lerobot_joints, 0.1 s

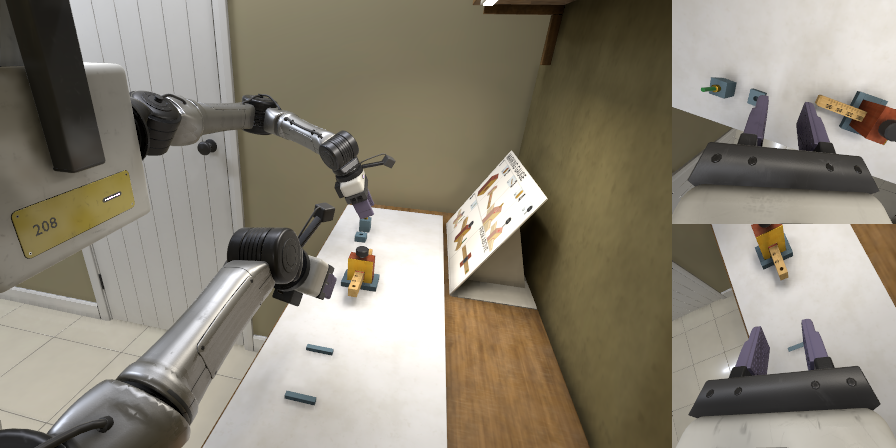R joints 67 24 -80 115 -119 51 13, 442 87 163, 17 72 -67, 97 -23 0, 42. L joints 57 83 -66 119 57 -73 -132, 458 478 149, 40 22 -89, 16 -97 -16, 38. Torso joints 377. Base. Camera 603 -438 526, -22 88 -42, 97 25 3
{"right_j1.pos": 66.7, "right_j2.pos": 24.3, "right_j3.pos": -80.1, "right_j4.pos": 114.9, "right_j5.pos": -119.5, "right_j6.pos": 51.4, "right_j7.pos": 13.4, "right_grip.pos": 45, "left_j1.pos": 56.6, "left_j2.pos": 83.0, "left_j3.pos": -66.5, "left_j4.pos": 118.7, "left_j5.pos": 56.8, "left_j6.pos": -72.7, "left_j7.pos": -131.9, "left_grip.pos": 40, "t1.pos": 377.2, "forward.pos": 0.0, "left.pos": 0.0, "turn_left.pos": 0.0}

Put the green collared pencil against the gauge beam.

{"right_j1.pos": 66.7, "right_j2.pos": 24.2, "right_j3.pos": -80.2, "right_j4.pos": 114.9, "right_j5.pos": -119.5, "right_j6.pos": 51.5, "right_j7.pos": 13.4, "right_grip.pos": 45, "left_j1.pos": 52.0, "left_j2.pos": 91.5, "left_j3.pos": -67.8, "left_j4.pos": 118.3, "left_j5.pos": 46.4, "left_j6.pos": -57.9, "left_j7.pos": -117.6, "left_grip.pos": 40, "t1.pos": 377.2, "forward.pos": -0.2, "left.pos": 0.0, "turn_left.pos": 0.0}
